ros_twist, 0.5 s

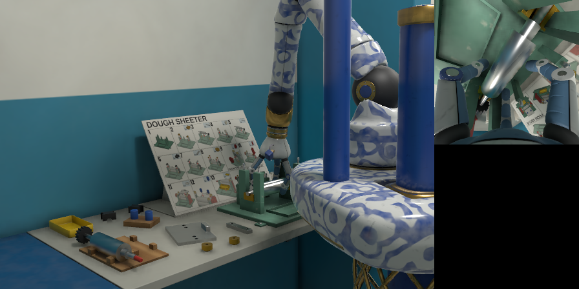R 384 158 66, 12 8 -99, 84 53 14, 72, tips 0 -43 147, 37 24 144, -40 21 146. Base. Camera -976 556 407, 97 -17 -15, -18 -98 -3

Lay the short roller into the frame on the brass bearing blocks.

twist: {linear: {x: 0.008, y: -0.004, z: 0.124}, angular: {x: 0.00, y: 0.00, z: 0.01}}
gripper: {position: 0.074}
thumb: {thumb_x: 0.000, thumb_y: 0.000, thumb_z: 0.000}
index: {index_x: 0.000, index_y: 0.000, index_z: 0.000}
middle: {middle_x: 0.018, middle_y: 0.020, middle_z: -0.004}
cmd_vel: {linear: {x: 0.000, y: 0.000}, angular: {z: 0.000}}
